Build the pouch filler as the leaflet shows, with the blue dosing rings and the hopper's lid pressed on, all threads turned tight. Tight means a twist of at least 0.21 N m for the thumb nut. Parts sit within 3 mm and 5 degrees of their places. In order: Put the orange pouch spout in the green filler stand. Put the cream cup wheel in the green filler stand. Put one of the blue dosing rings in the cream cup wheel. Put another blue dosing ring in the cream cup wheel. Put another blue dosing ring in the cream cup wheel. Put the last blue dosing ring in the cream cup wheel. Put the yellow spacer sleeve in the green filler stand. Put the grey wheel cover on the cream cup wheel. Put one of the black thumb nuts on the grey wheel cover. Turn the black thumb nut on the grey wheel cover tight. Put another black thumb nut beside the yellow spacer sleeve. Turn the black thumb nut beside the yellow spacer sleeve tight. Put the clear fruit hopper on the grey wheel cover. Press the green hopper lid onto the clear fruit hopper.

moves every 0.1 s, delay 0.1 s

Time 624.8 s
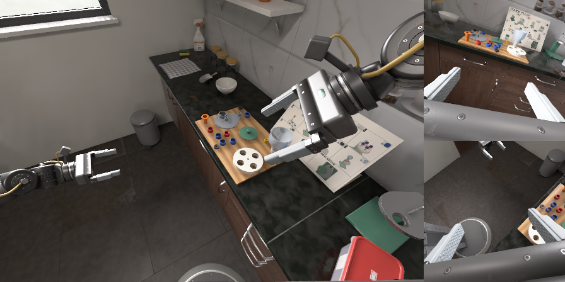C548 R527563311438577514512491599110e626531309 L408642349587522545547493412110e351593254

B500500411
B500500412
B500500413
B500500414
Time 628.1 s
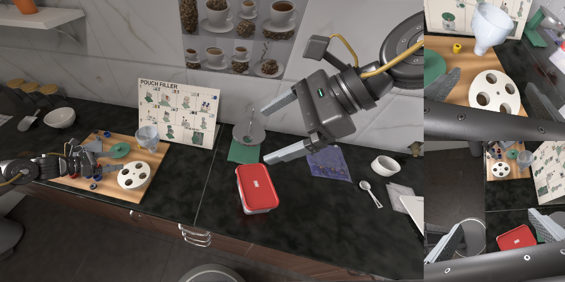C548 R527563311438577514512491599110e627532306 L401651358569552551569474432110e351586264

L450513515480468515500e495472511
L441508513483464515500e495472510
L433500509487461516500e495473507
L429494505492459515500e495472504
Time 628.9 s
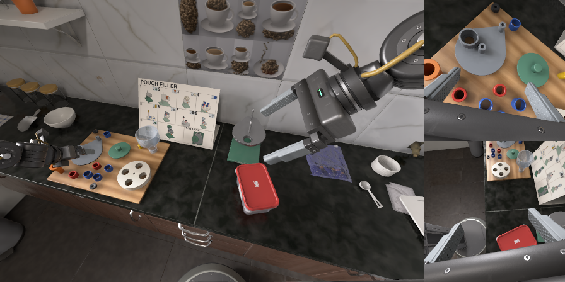C548 R527563311438577514512491599110e627532306 L354650363487579560596495528110e348566269

L444472488509470510500e497483496
L453473488509474509500e496485496
L463477489508480508500e498488498
L473482491507485506500e499492498
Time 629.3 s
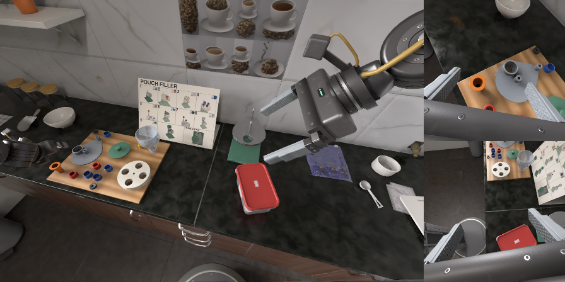C548 R527563311438577514512491599110e627532306 L332638359453568556577500564110e346558267

L483488494505490504500e499495499
L492494496
hold
hold
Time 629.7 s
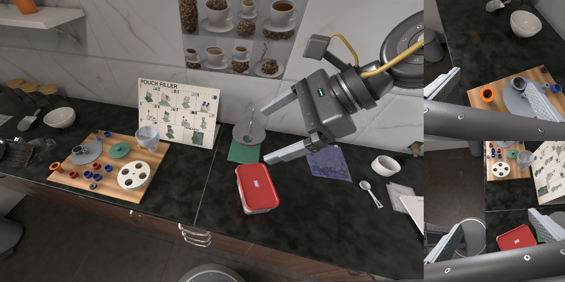C548 R527563311437577514512491599110e627532306 L327635357446564555571500571110e346557266

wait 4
L501500501
hold
hold
hold
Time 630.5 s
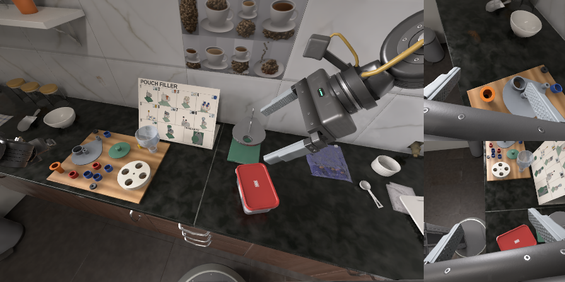C548 R527563311437577514512491599110e627532306 L327635357446564555571500571110e346557266

L498504502500500501460
L497510503501500501460
L496522503501500500460
L497532502500500500460
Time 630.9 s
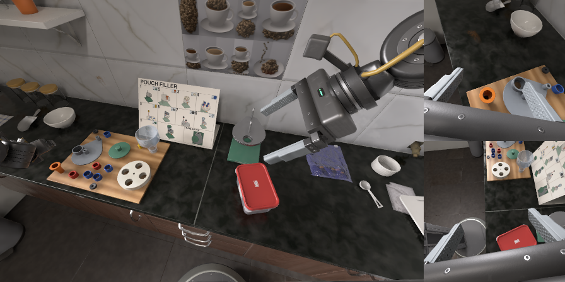C548 R527563311437577514512491599110e627532306 L326638358445563555571500571094e346557267

L499541502500501500471
L501544501
L500541499
L500534499
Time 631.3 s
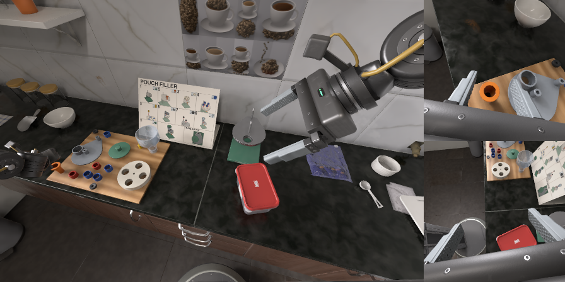C548 R527563311438577514512491599110e627532306 L326655358446563555571500570058e350565274

L500524499
L501514499
L501506500
hold
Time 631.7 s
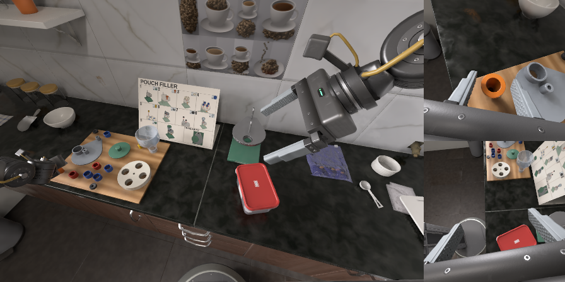C548 R527563311438577514512491599110e627532306 L326661358446563555571500570058e351569276

L500500500
L500500500500500500460
L500500500500500500460
L500500500500500500460
L500499500500500500460
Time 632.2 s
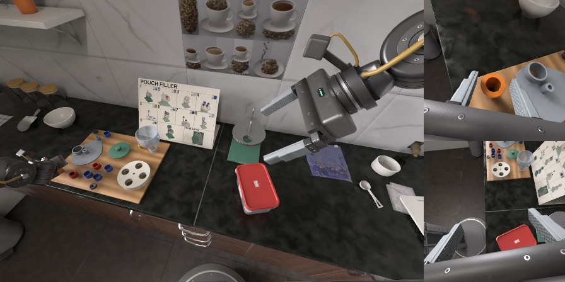C548 R527563311437577514512491599110e627532306 L326662358446563555571500570047e351569276

L500499499500500500460
L500499500500500500490
L500500500500500500490e501498503
L500500500500500500490
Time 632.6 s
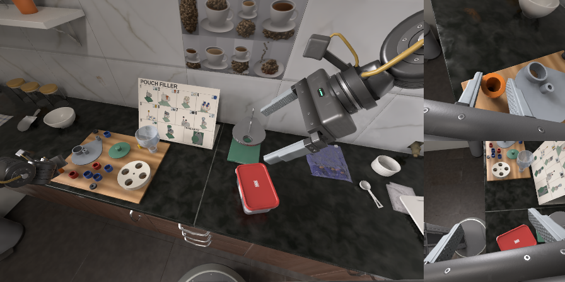C548 R527563311437577514512491599110e627532306 L326662358446563555571500570041e351569276

hold
hold
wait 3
R506500504500502500500e508498493 L500498500
R513500510500505500500e514495485 L500495500
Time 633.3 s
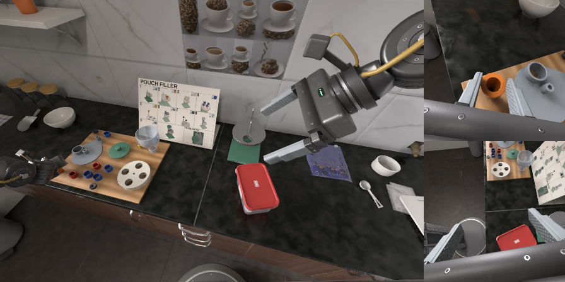C548 R527563311438577514512491599110e627532306 L326662358446563555571500570041e352569277

R526499518500511500500e524498477 L500489500
R538499523500515500500e528499469 L502483499
R549500526500518500500e534502461 L506474500
R556500527500520500500e533504458 L513468501500502500500
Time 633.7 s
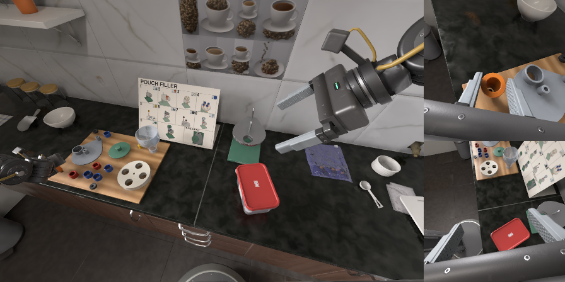C548 R537563318440577523526491596110e635531298 L326657358446563555571500570041e351567275

R556500523500520500500e529505459 L527466504500505500500
R552500518500518500500e525503460 L539468505500508500500
R539500512501513500500 L549471506500509500500
R527500508501509499500 L554473507500510500500
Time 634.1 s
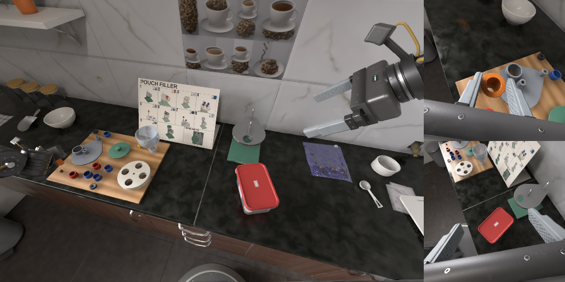C548 R559563327448576538550492586110e648533280 L339644360451563560577500564041e348560271

R513500504 L557475508500511500500
L558477508500512500500
R500500501 L558478507500513500500e505490512
L558478507500513500500e507490516
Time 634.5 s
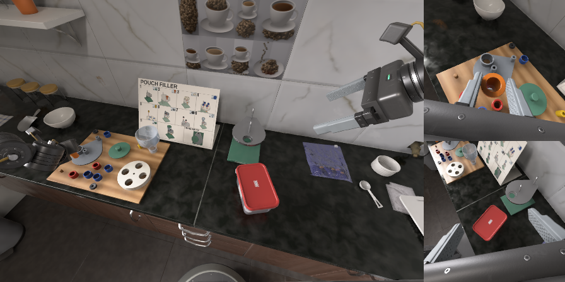C548 R562563328450577540554491584110e649534278 L359635362459563566585500553041e348558272

L559478507500512500500
L560478507500512500500
L560477507500513500500
L559478507500513500500
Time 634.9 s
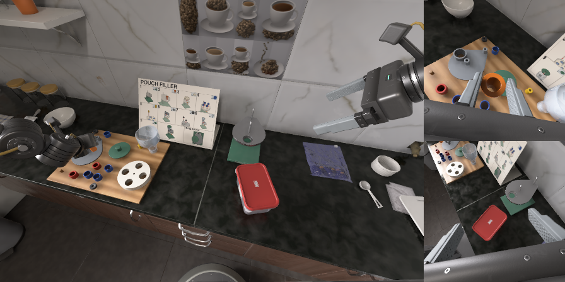C548 R563563328450577540554491584110e649534278 L381627365470563572592500538041e351555280

L559479506500513500500e520486531
L559479506500513500500
L560479506499514500500
L560480506499514500500
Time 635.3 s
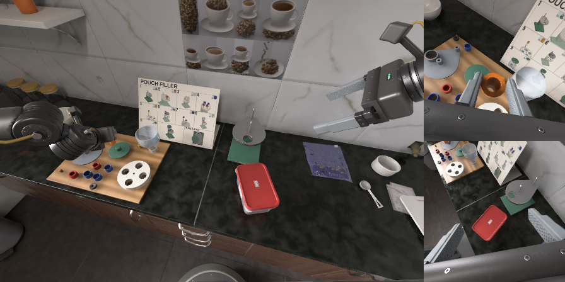C548 R562563328450577540554491584110e649533278 L407617367485563577598500519041e361549294

L561484506500514500500
L562487506500514500500e530490530
L563489506500515500500e531489529
L563490506500515500500e532490528
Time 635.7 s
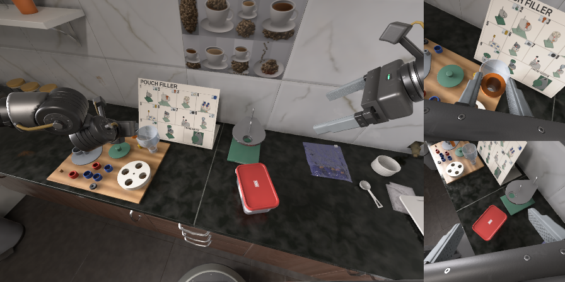C548 R562563328450577540554491584110e649534278 L427613369497563578600500503041e369546303

L563492505500515500500e531495524
L563491505500514499500e532495523
L563492505500514499500
L563491505500514499500
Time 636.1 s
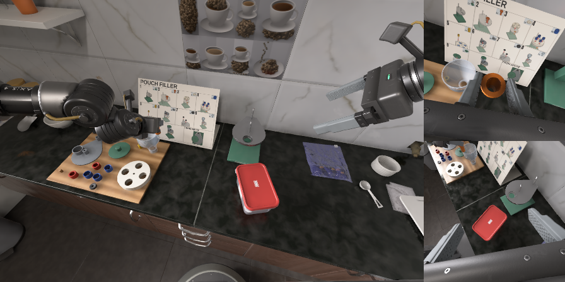C548 R562563328450577540554491584110e649533278 L451609371512563577599500484041e381543313

L563492505500514500500
L563492504500514500500
L563493504500514500500e536500517
L563493504500514499500e536498515
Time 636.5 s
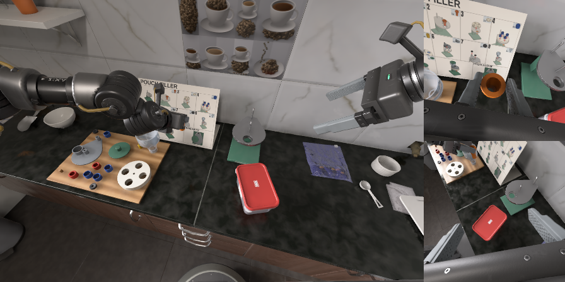C548 R562563328450577540554491584110e649533278 L475606373526563573594500466041e395543320

L562493504501513499500
L562493504501513499500
L562494504500513500500
L563494504500512500500
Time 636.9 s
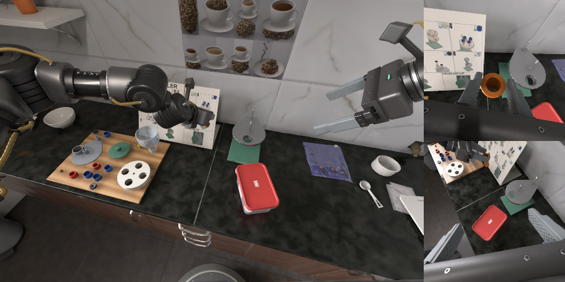C548 R562563328450577540554491584110e649533278 L502604376540563567586500449041e413543327

L563495504500512500500
L562495504500512499500e544502507
L560498504500511499500e543502504
L556501504501510500500
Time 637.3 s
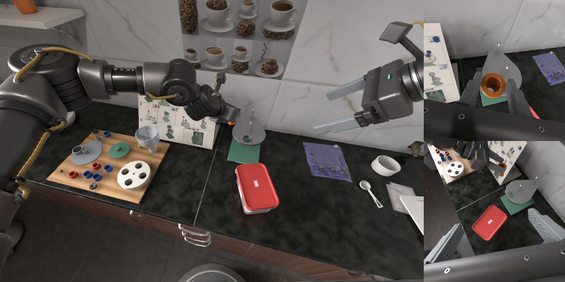C548 R562563328450577540554491584110e649533278 L523602377549563560578500437041e425544329

L546506503501508500500
L535510502500506500500
L519511501500504499500
L507509501
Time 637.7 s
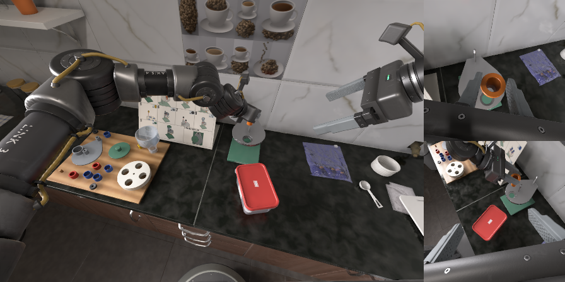C548 R562563328450577540554491584110e649534278 L540605378554563556571500430041e440546330

L500506500
hold
hold
hold
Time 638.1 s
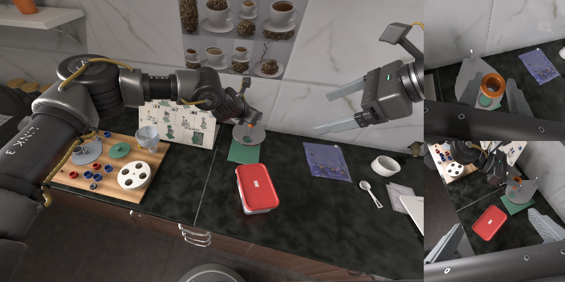C548 R563563328450577540554491584110e649534278 L541607378556562555571500429041e442549330

hold
hold
L499499500
hold
hold
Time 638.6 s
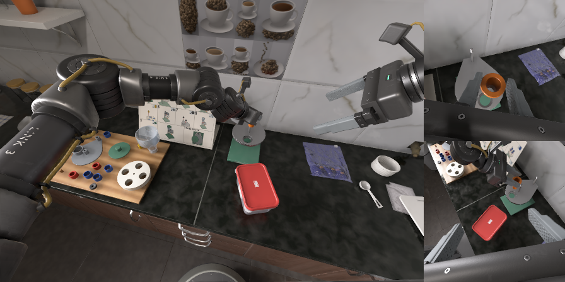C548 R562563328450577540554491584110e649534278 L540607378555562555571500429041e441548330

hold
L500506499
L499514499
L499528500
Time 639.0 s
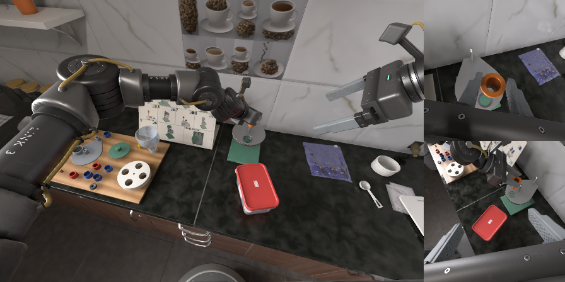C548 R562563328450577540554491584110e649534278 L540608378555562555571500429041e441549330

L499539500
L499549500
L499552500500499500500
L499547500
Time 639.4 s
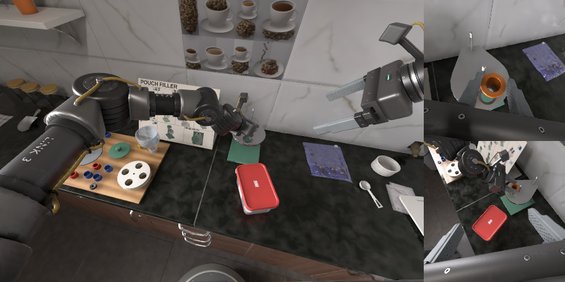C548 R562563328450577540554491584110e649534278 L540626378555563555571500429041e442561329

L500537499
L500525499
L500515499
hold
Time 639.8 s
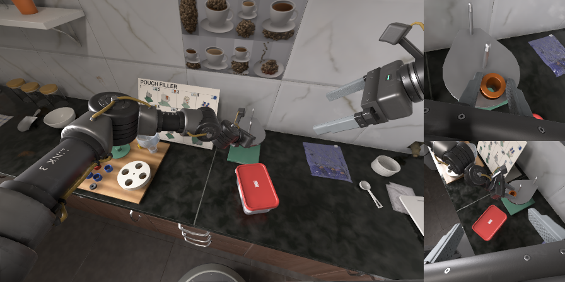C548 R562563328450577540554491584110e649534278 L540637378555562556571500430041e444568328

L499502500
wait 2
L500499499500500500510
L500499499500500500508
hold
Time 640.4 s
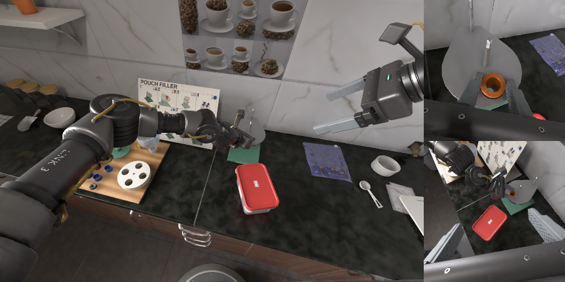C548 R562563328450577540554491584110e649534278 L540638378555562556571500430041e444570328

L500500500
hold
hold
hold
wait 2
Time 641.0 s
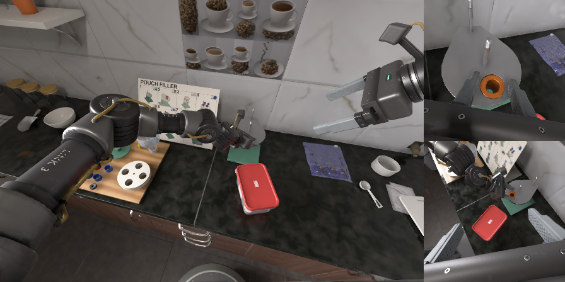C548 R562563328450577540554491584110e649534278 L540638378555562556571500430049e444570328

L500493500
L500484500
L499468500e497475504
L495460497499500501527
L479464489497499503500
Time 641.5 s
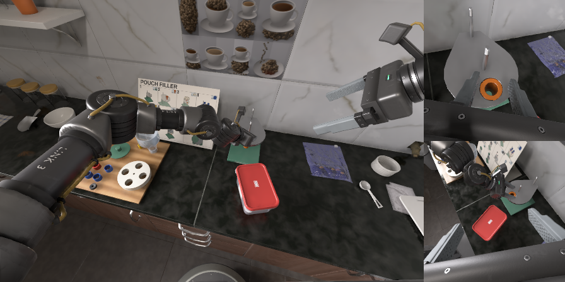C548 R562563328450577540554491584110e649534278 L540632378555562556571500430049e443566329

L460479479495498505500
L446494473493497506500
L441502472493496507500
L439509473492495507500
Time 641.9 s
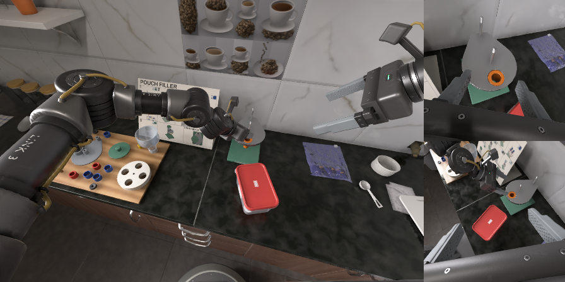C548 R562563328450577540554491584110e649534278 L528622372551568553573500431076e432555330

L440512475492495507500e462490497
L439514477491495507500e462489495
L438514480491494507500
L436515482491493507500
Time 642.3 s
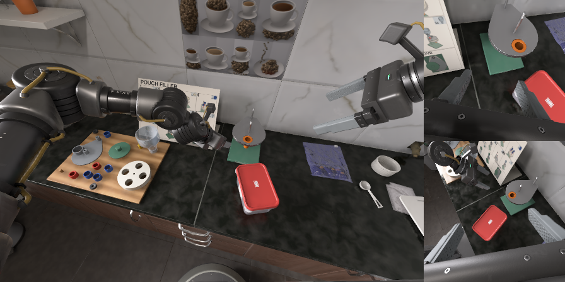C548 R562563328450577540554491584110e649534278 L506626362541577549577500436076e417551328

L436516484491493507500
L436517486491492507500
L436516488491491507500e465496487
L435517490491491506500e462498484
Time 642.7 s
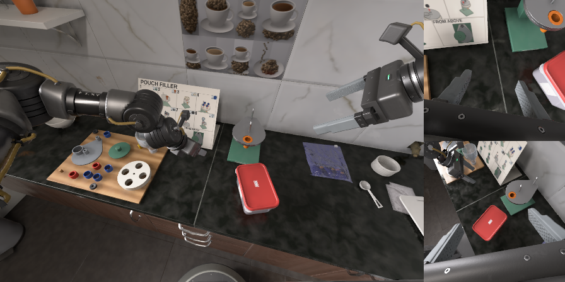C548 R563563328450577540553491584110e649534278 L482631356530585543582500443076e403550324

L436517493491491505500e463499484
L436519495490490505500
L436518497490490505500
L437519499491490505500
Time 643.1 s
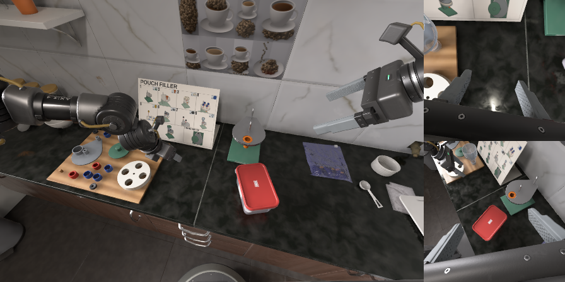C548 R562563328450577540554491584110e649534278 L457638353519591536589500454076e388550318

L438519501491490504500
L439521504491489504500
L441522505491490503500e481505485
L446525506492491503500
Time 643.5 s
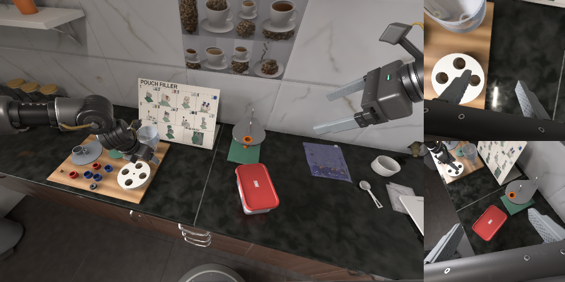C548 R562563328450577540554491584110e649534278 L434645353510596526594500466076e377552310

L455526506493493502500
L471525504496495502500
L485520502498498501500
L495512500
